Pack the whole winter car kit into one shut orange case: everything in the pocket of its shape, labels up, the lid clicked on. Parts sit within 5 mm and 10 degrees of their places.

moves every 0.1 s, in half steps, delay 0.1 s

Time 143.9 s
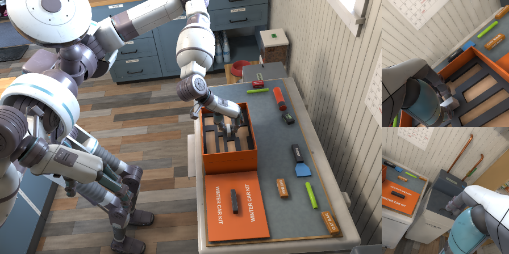C544 R427650356500600499598500480119t521486652i530630654m506630655e331680330 L511724474502599512400502501008t522458653i534429654m509429654e488629576

hold
L500504500t502481494i498510497m499508497
Lt501494498i499503499m500503499
Lt500501500i500499500m500499500
hold
Li500499500m500499500
Lt500501500i500499500m500499500
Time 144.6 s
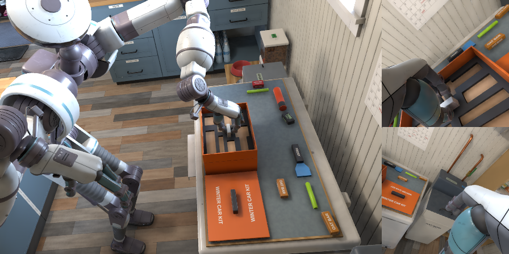C544 R427650356500600499598500480119t521486652i530630654m506630655e331680330 L512724474502599512400502501012t522460653i534427655m510428654e489630576

Lt500502500i500497500m500497500
Lt500506500i500492500m500492500
hold
Lt500503500i499496500m500495500
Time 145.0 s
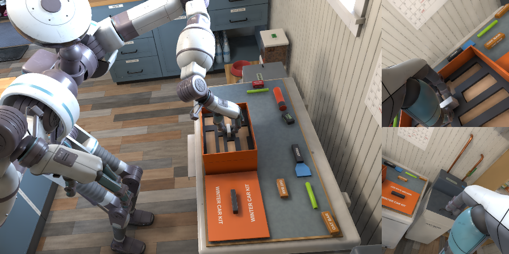C544 R427650356500600499598500480119t521486652i530630654m506630655e331680330 L511725474502599512400502501020t522463653i534422655m510422654e489630576

L500498500
L500488500
L500478500t499499500
L500466500
